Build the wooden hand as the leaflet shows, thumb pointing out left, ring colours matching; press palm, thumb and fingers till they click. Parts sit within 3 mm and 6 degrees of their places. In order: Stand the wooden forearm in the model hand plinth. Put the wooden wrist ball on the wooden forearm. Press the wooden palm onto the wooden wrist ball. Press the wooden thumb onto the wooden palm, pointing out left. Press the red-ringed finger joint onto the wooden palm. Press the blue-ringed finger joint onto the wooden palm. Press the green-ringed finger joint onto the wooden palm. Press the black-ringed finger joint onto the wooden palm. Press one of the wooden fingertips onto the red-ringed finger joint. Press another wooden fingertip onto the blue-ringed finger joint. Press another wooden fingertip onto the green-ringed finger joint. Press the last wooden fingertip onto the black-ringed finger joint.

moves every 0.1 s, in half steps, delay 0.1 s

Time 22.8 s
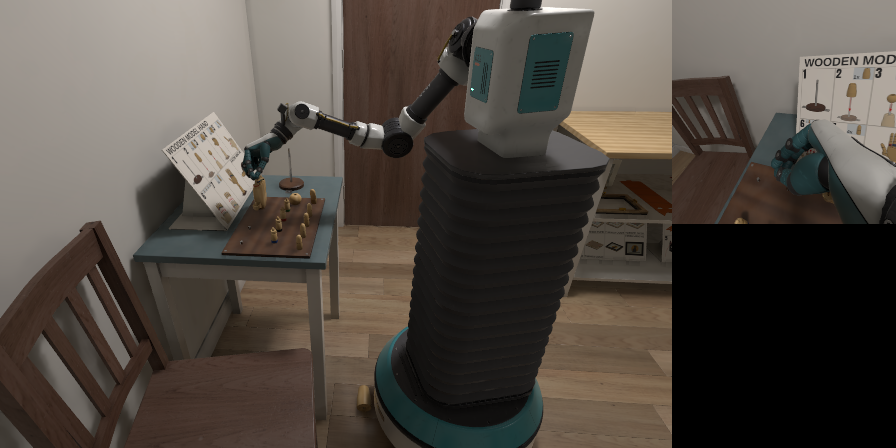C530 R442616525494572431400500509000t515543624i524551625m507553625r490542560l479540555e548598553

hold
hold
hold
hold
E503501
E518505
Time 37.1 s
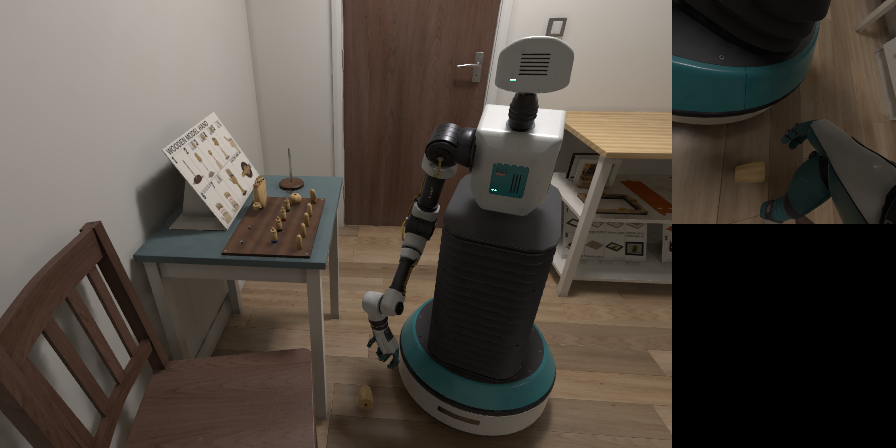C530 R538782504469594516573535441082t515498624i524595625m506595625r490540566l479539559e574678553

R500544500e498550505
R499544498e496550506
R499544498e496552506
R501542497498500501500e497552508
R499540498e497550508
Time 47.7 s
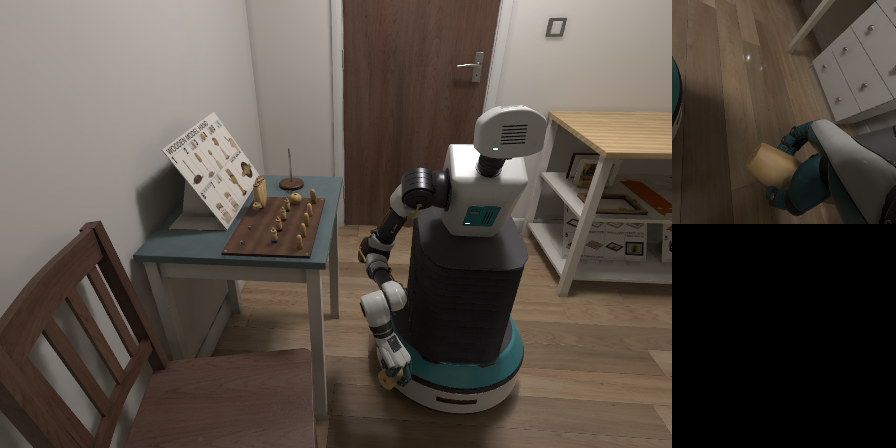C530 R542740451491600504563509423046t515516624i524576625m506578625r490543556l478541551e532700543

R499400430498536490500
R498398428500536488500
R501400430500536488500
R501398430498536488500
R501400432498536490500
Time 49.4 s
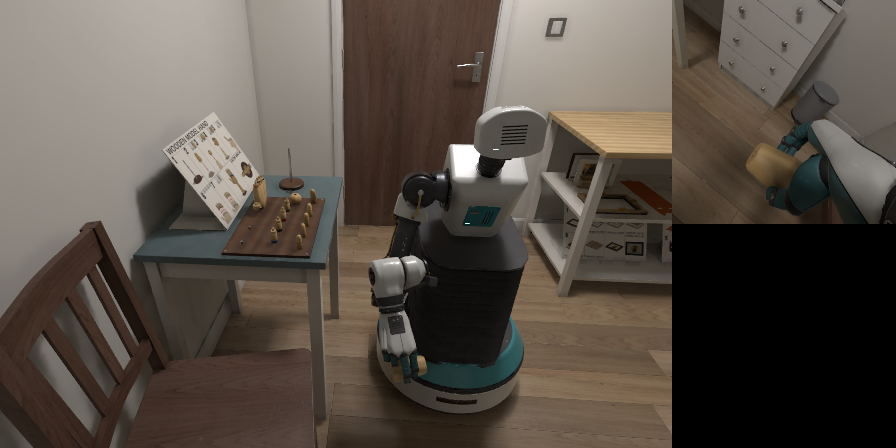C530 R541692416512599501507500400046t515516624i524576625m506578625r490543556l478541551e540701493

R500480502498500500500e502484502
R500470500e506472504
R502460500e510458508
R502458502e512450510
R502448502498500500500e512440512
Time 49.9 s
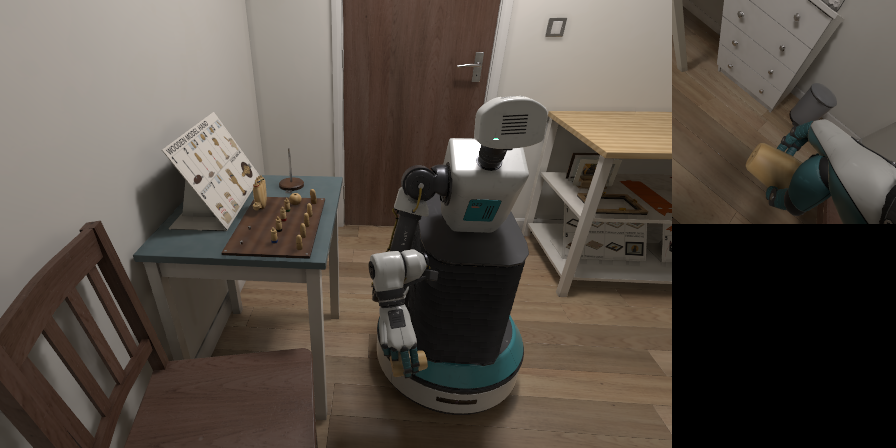C530 R541685416512599500507499400046t515516624i524576625m506578625r490543556l478541551e541694494

R502440502e512434510
R502436502e510432506
R500438500e510434506
R500444500e510436508
R502448502e510438510
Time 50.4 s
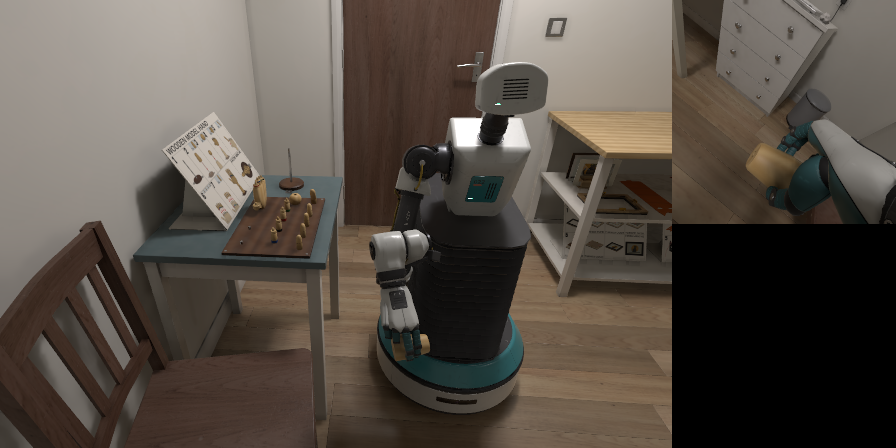C530 R541671415512599499507498400046t515516624i524576625m506578625r490543556l478541551e544679496

R502450502e510440512
R502448502e508438512
R500450502t502518497e508438512
R502450502e508440510
R502452500e508442510
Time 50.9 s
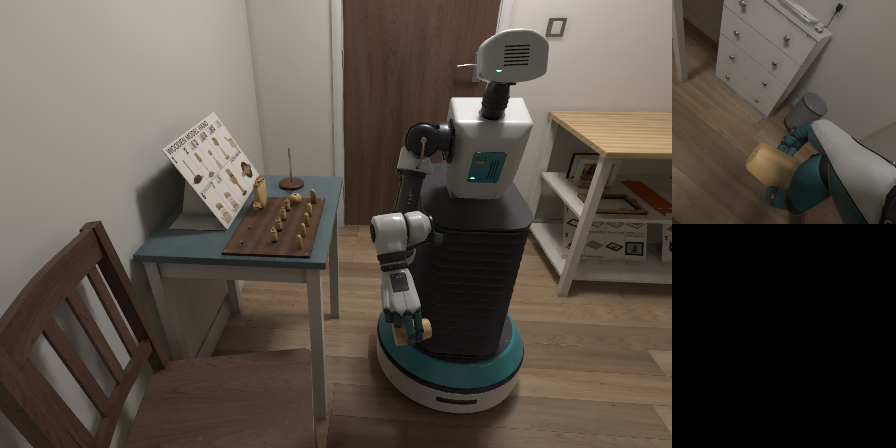C530 R541660416512599499507498400046t515516624i524576625m506578625r490543556l478541551e546664498

R502448500e506440508
R502450502e506440510
R502448502e506440510
R502452502e506442510
R502452502e504442508
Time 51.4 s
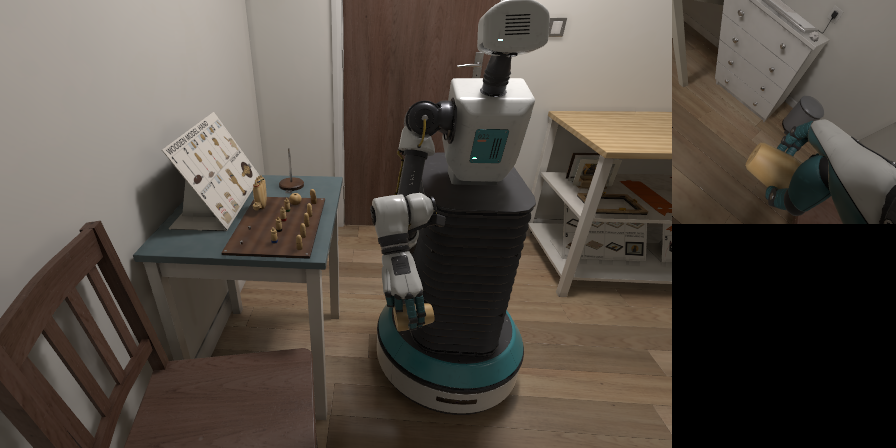C530 R541649416512599499507498400046t516516624i524576625m506578625r490543556l478541551e548650500

R502452502e504442508
R502450502e504442506
R500452502e504444506
R500452500e502444506
R502450500e502444504
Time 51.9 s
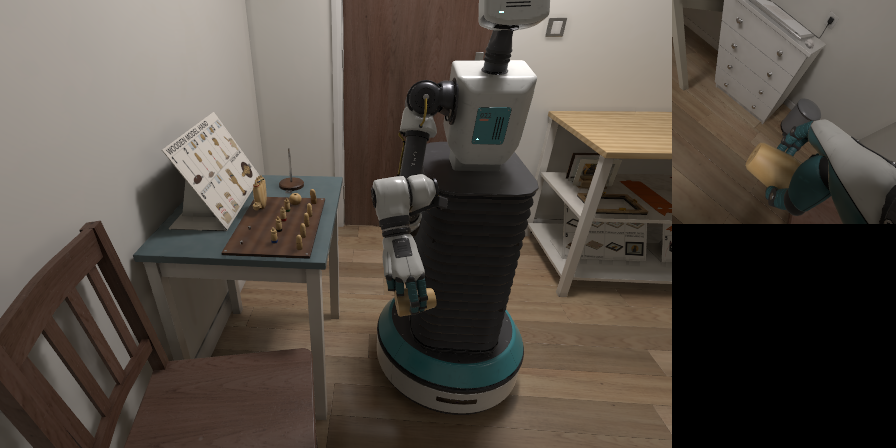C530 R541638416512599499507499400046t516516624i524576625m506578625r490543556l478541551e549637502

R502452502e504446504
R502454502e504448506
R502454502e502446506
R502448502e502444504
R502450502e502444504
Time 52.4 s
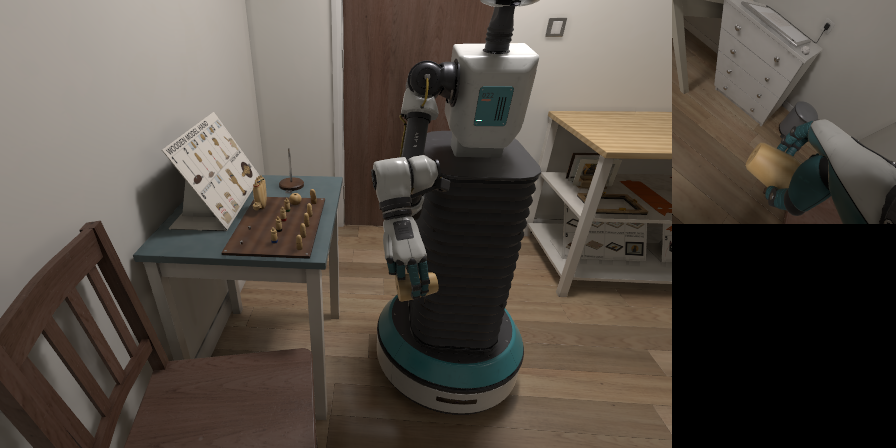C530 R541628415512599499507499400046t516516624i524576625m506578625r490543556l478541551e550624503

R502450502e502444502
R502452502e502446502
R502452502502500500500e502446502
R502454502e502446502
R502452502e502446502
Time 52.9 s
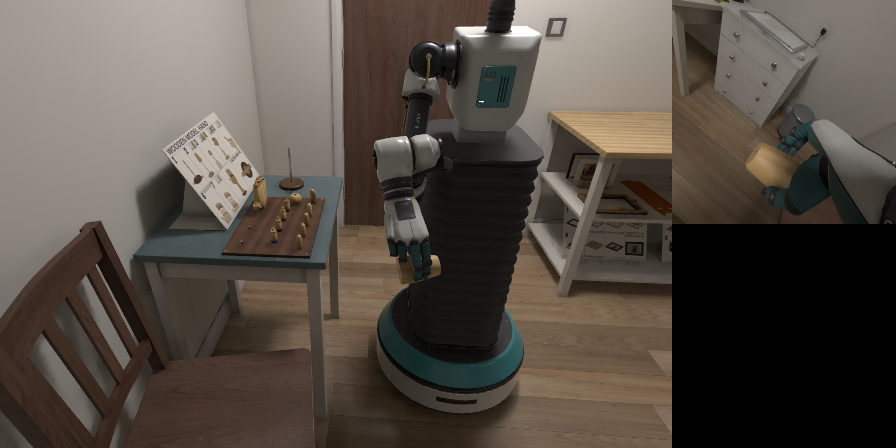C530 R541617416512599500507499400046t516516624i524576625m506578625r490543556l478541551e551611504

R502452502e502448504
R502458502e502450506
R502464502e502452510
R502474502e500464508
R502482502e500478504
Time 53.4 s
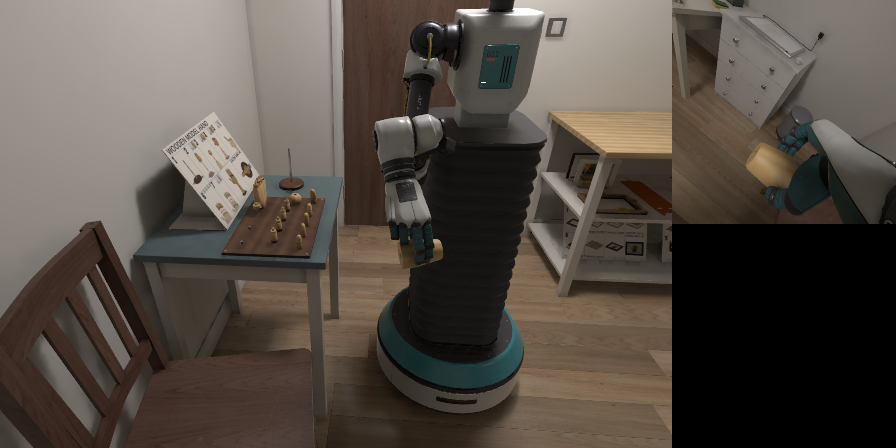C530 R541609416512599500507500400046t516516624i524576625m506578625r490543556l478541551e551600506

R502492502
hold
hold
hold
hold
B501500498
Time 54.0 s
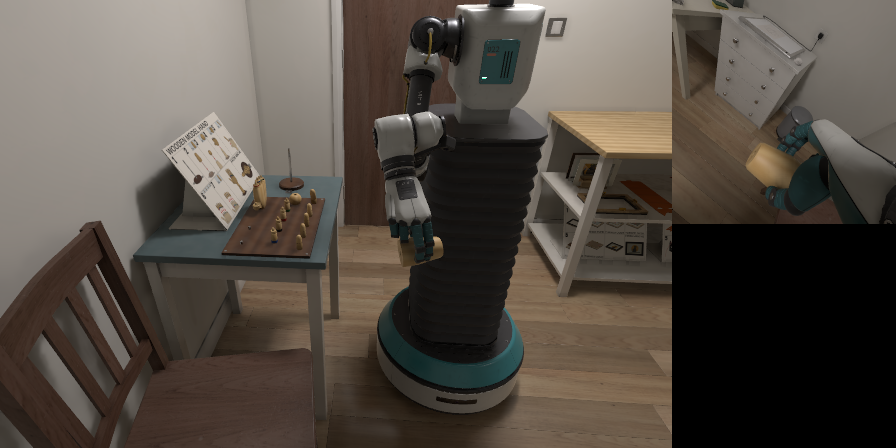C530 R541608416512599501507500400046t516516624i524576625m506578625r490543556l478541551e551599506

B502502493
B504504485
Rt500518497m500491498 B507505476
B510507467
B512509459
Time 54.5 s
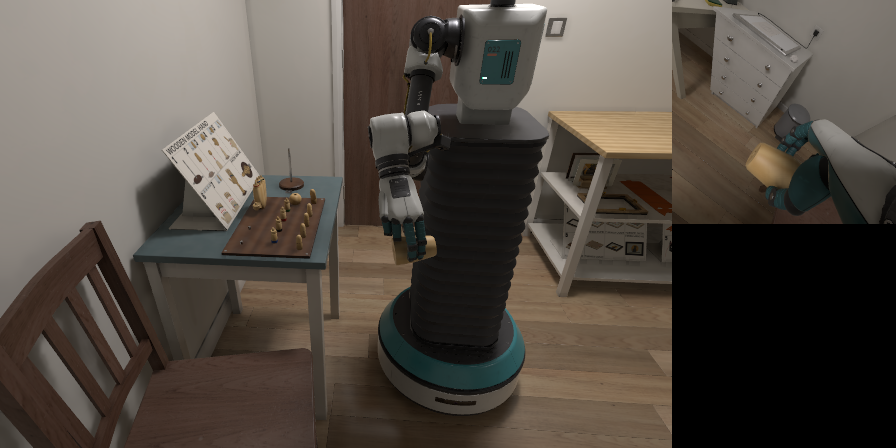C530 R536608417512599500502499400046t515516624i524576625m507578625r490543556l478541551e551599507

B513510453
B516511446
B518513440
B520514433
B520515429
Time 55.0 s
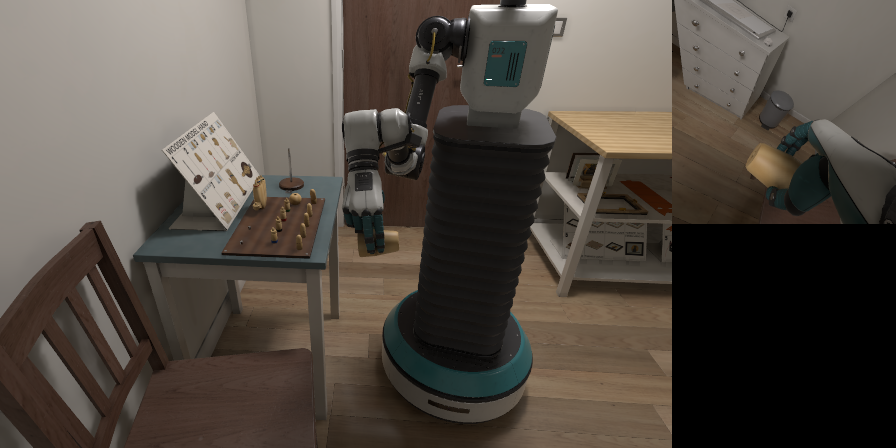C530 R517608425512599497483499401046t515516624i524576625m507578625r490543556l478541551e548599510

B522515425
B523516421
B525517417
B526518414
B526518413
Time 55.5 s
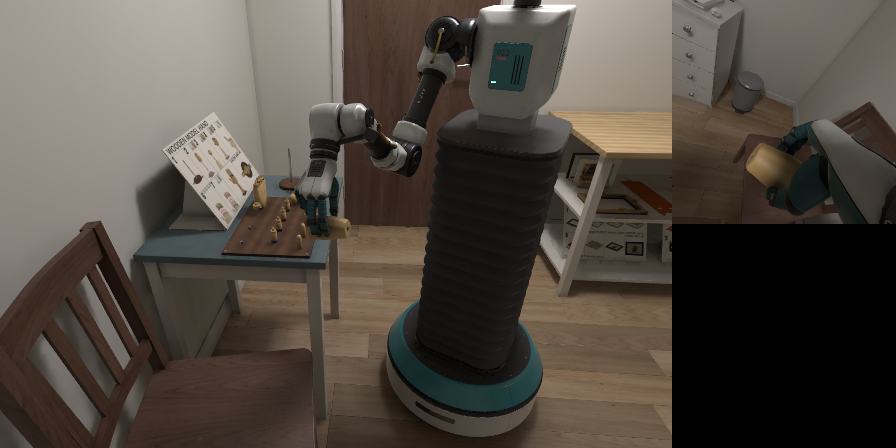C530 R492608443511599494456499410046t515516624i524576625m507578625r490543556l478541551e546599516

B526518413
B526518412
B526517413
B525516416
Rt502518497i498491498 B525517417
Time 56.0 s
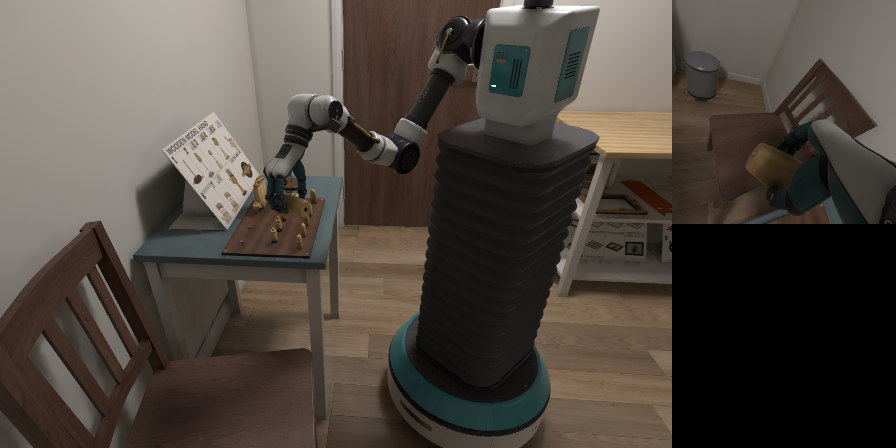C530 R472608470509599491431499428046t515516624i524576625m507578625r490543556l478541551e545599524

B523516421
B522516425
B521515429
B519514434
B517512441
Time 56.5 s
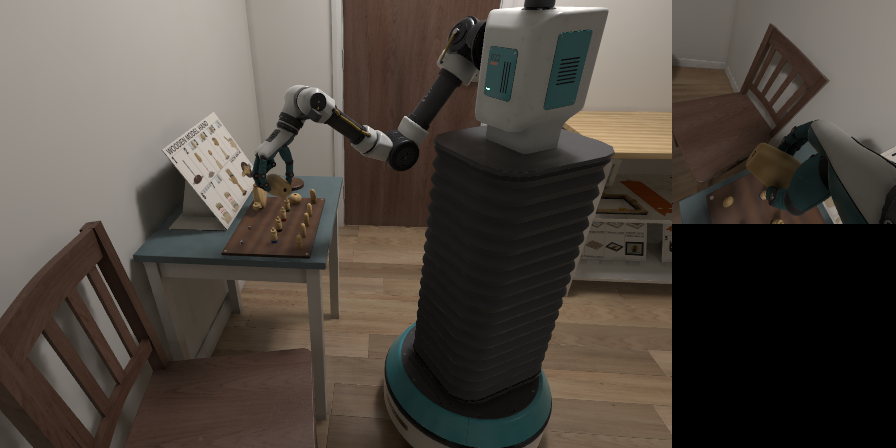C530 R461608498506599489414499450046t515516624i523576625m507578625r490543556l478541551e547599529

B515511448
B513509455
B511508462
B509507469
B507505477
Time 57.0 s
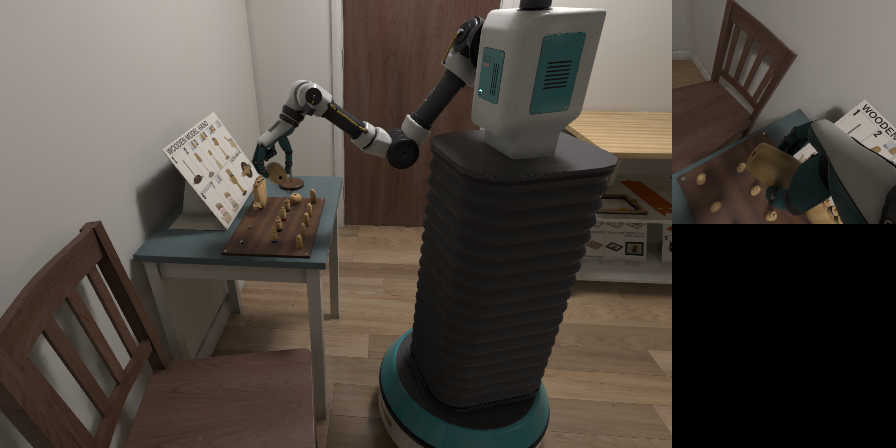C530 R459608517504599488406499465046t515516624i523576625m507578625r490543556l478541551e548599533

B504503485
hold
hold
hold
hold
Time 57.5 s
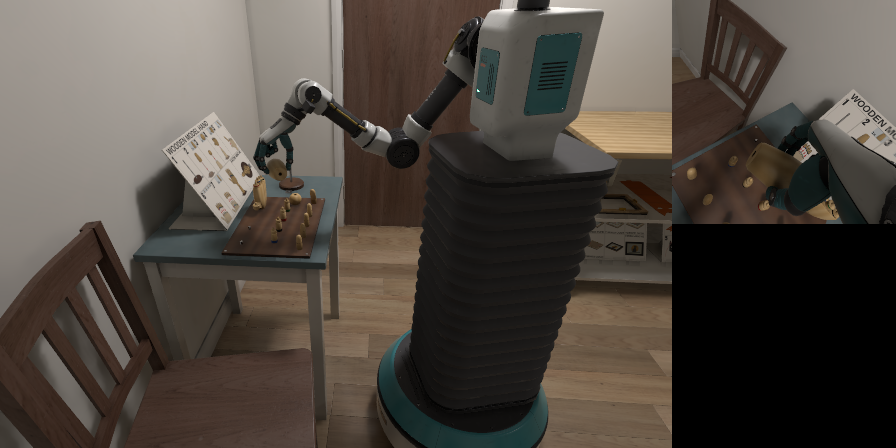C530 R459608521503599488405499469046t515516624i523576625m507578625r490543556l478541551e549599533

hold
E498499
R502496498 E483491
E455476
E423459
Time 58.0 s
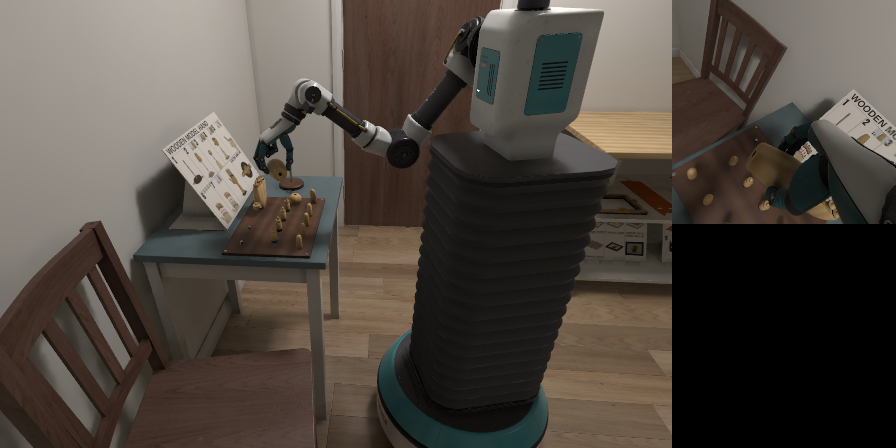C530 R459608521503599488405500468046t515516624i523576625m507578625r490543556l478541551e549599533

E402448
E401448
E421458
hold
hold
